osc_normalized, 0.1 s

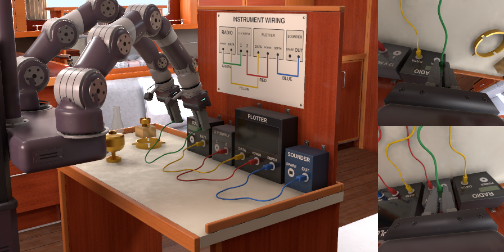R 592 13 979, 33 -1 -94, -1 100 -1, 13. L 591 178 978, 33 0 -94, -1 100 0, 13. Base. Camera -491 -1437 1398, 56 80 -23, 82 -58 -1

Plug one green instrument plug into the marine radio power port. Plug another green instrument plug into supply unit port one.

[0.019, 0.009, -0.063, 0.000, 0.000, 0.000, 1.00, 0.018, -0.008, -0.063, 0.000, 0.000, 0.000, 1.00, 0.000, 0.000, 0.000]
